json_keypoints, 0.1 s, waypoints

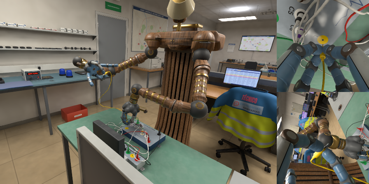R 666 -169 465, -21 96 -21, -40 -28 -88, 4, tips 0 -11 162, 121 0 175, -1 12 162, -123 0 175. L 553 -53 99, 11 -20 -97, 27 95 -17, 6, tips 0 12 178, 13 0 178, 1 -13 178, -12 0 178. Base. Camera 1219 665 661, -70 -65 -30, -69 72 5
{"right": {"points": [691.3, -283.5, 490.0, 671.0, -165.5, 475.7, 661.5, -172.1, 454.6], "thumb": [0.0, -11.3, 161.6], "index": [120.9, 0.2, 175.5], "middle": [-0.6, 12.4, 162.1], "ring": [-122.8, -0.2, 174.8]}, "left": {"points": [539.8, -28.7, 215.5, 555.9, -40.8, 96.5, 549.1, -65.1, 100.8], "thumb": [0.0, 12.5, 178.0], "index": [12.8, -0.2, 178.3], "middle": [0.6, -12.7, 178.1], "ring": [-12.4, 0.5, 177.9]}, "base": [0.0, 0.0, 0.000]}

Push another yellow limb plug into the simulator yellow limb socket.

{"right": {"points": [689.7, -256.0, 427.0, 669.8, -138.7, 408.6, 661.9, -144.5, 391.2], "thumb": [-1.0, 1.6, 150.5], "index": [120.8, 0.2, 175.5], "middle": [1.5, -8.5, 144.1], "ring": [-129.5, -0.3, 170.6]}, "left": {"points": [539.3, -28.8, 208.0, 554.8, -43.3, 89.5, 549.5, -62.3, 92.8], "thumb": [0.0, -11.0, 162.2], "index": [-21.2, -0.3, 152.3], "middle": [-0.4, 20.9, 153.2], "ring": [20.6, 0.4, 152.9]}, "base": [-0.1, -0.3, 0.000]}
